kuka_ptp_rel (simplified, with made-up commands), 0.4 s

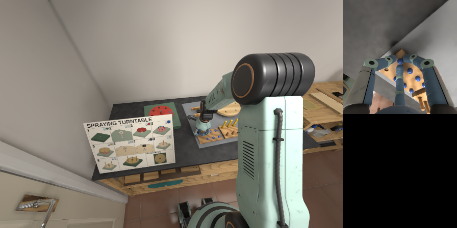R joints 6 30 112 2 30 59, 439 -49 31, 1 0 -100, 40 -92 0, 19, tips 0 -18 147, 15 9 147, -15 9 147. Torso joints 274. Base. Camera 50 199 692, 66 -10 -74, -14 -99 0

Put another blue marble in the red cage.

PTP_REL {A1 -0.25, A2 -0.04, A3 0.10, A4 -0.78, A5 0.03, A6 0.94}
GRIP(10.1)
SET_thumb({thumb_x 0.0, thumb_y 0.6, thumb_z -0.6})
SET_index({index_x -3.1, index_y -1.6, index_z -1.2})
SET_middle({middle_x 3.2, middle_y -2.2, middle_z -1.4})
